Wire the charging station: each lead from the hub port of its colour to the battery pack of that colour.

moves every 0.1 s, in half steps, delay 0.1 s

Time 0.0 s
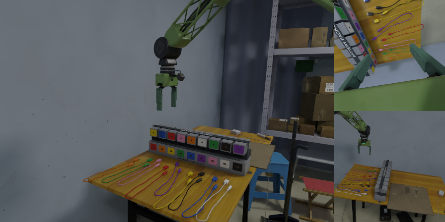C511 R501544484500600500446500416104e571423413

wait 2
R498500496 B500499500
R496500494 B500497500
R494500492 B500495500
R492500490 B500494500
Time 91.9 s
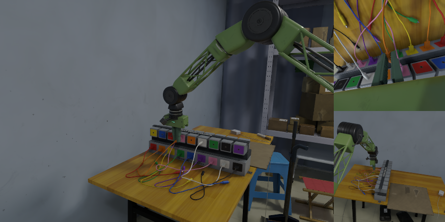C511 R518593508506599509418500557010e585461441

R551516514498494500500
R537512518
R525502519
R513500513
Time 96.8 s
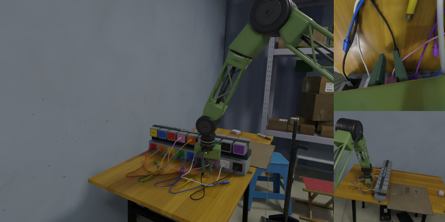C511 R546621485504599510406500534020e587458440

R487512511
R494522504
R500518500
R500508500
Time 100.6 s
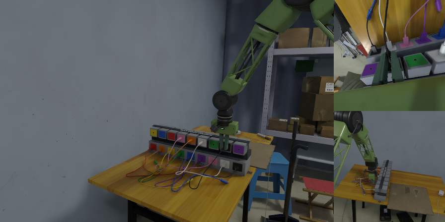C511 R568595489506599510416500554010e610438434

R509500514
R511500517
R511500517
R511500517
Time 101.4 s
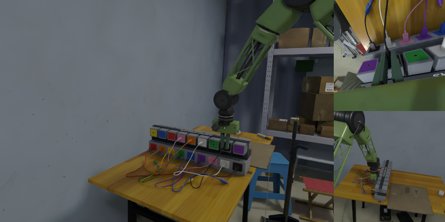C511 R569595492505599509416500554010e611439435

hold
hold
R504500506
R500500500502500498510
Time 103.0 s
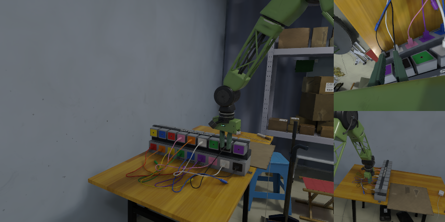C511 R566592477504600507433498574020e609434426

R495538468498536504500
R495538470498536506500
R493538468498536506500
R493540470496536504500
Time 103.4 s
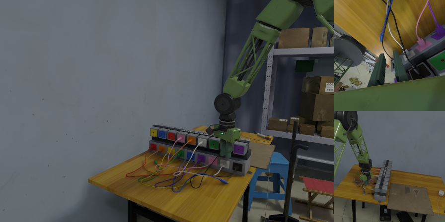C511 R564600470502600504456498590020e605437427

R493540470496536504500
R495540470498536504500
R495538468498536506500
R493538472498534506500
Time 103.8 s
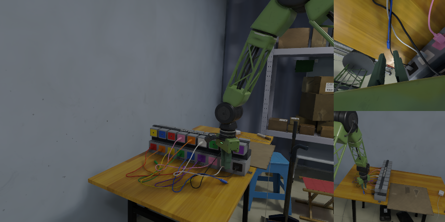C511 R563609463500600501483499599020e600442429

R497536478498526504500
R497532486498516502500
R498518494500508500500
hold
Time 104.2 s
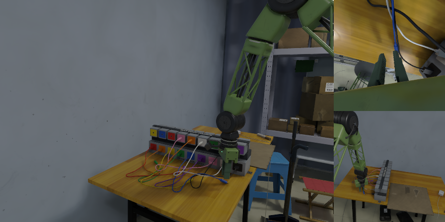C511 R562616459497600500500500600021e596445431

R500498498
hold
R502502500
R504512500
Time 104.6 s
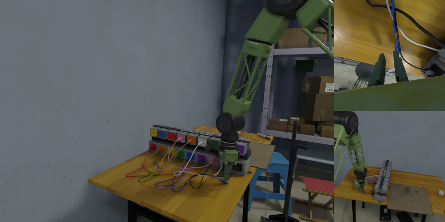C511 R562616459497600501501499600020e595445430

R504524500
R502518510
R499506522
R497500526
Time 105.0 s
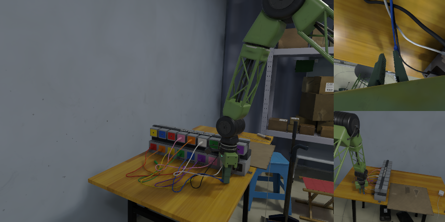C511 R563619461497600501501499600020e594448433

R497502524
R499510516
R500518506
R500520500
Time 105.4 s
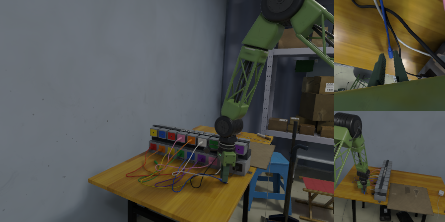C511 R562622465498600500501500600020e594450436

R500518500
R500512500
hold
hold
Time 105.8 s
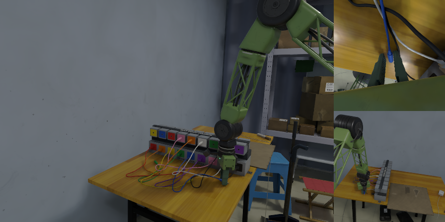C511 R562624465498600501501499600020e593452437

R500500500500500500480
hold
hold
hold
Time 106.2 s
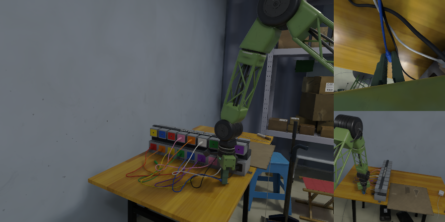C511 R562624464498600501501499600011e593452437

hold
hold
hold
hold
R482492501
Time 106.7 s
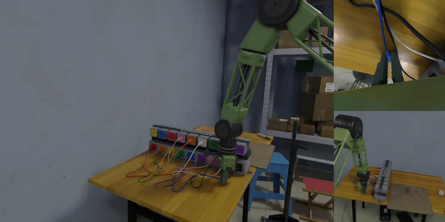C511 R562624464498600501501499600011e593452437

R468480501500496498500
R472458501502490496500
R480436503504486494500
R474422505504482494500
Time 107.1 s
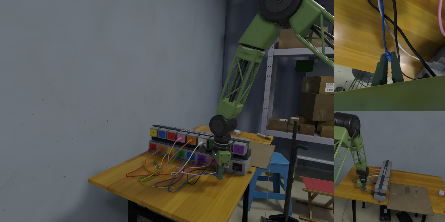C511 R557615465500600502494498600011e593447431

R459422512504480492500
R441434521504478490500
R423448526504478490500
R413458528504478490500
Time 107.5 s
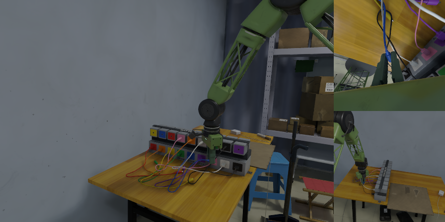C511 R544600469506600506478496597011e593443424

R411460528504476492500
R409464530506476492500
R409464530506478492500
R411464530504478492500
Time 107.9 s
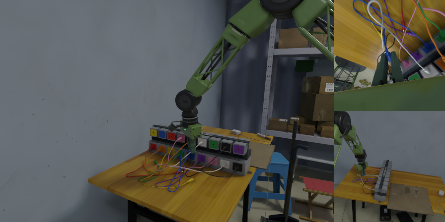C511 R524592476512599511461495592011e585448422

R410464532504478492500
R414468538506478492500
R422476546506478492500
R439494565504478492500
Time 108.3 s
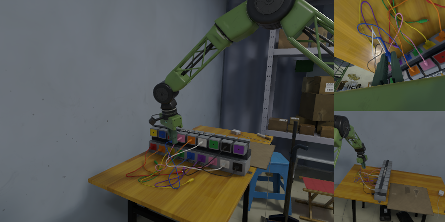C511 R505585484516597516445495584011e575457422

R454510582504478492500
R468522595506478492500
R471524597506478492500
R475526599506478492500
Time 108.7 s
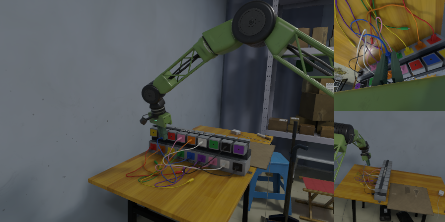C511 R497588504519596522432497573011e568471432

R475528599506478492500
R475526597506478492500
R476524595506478492500
R484518585504480494500
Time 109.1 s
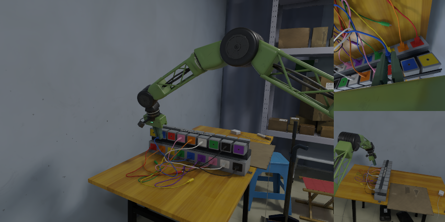C511 R492593525521593529420499561011e563488443

R493514570504484496500
R504508552504490496500
R508502534
R505500518
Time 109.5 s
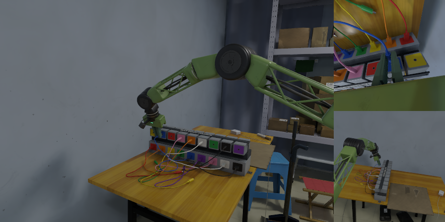C511 R492595537521592532416500554011e563496449

hold
hold
hold
hold
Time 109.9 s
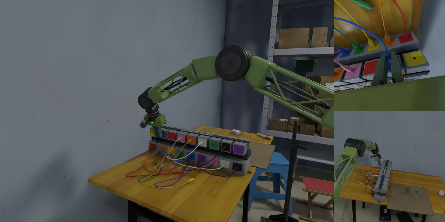C511 R492595538521592533416500554011e563496450

R502500502
R504500506
R506500510
R507500512
R511500515
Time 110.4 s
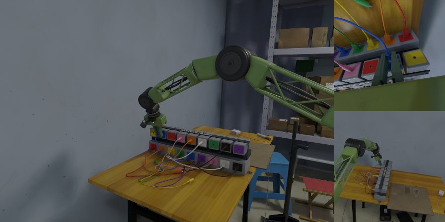C511 R493595540521592532416500554011e564497451

R513500519
R513500521
R511500519
hold
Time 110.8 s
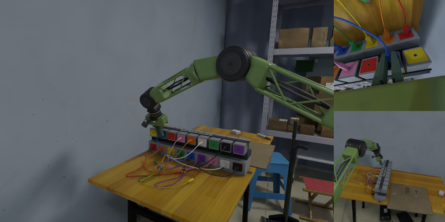C511 R494595541521593532416500554011e565497452

R507500514
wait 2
R504500506
R500500500502500500510
R500500500
hold
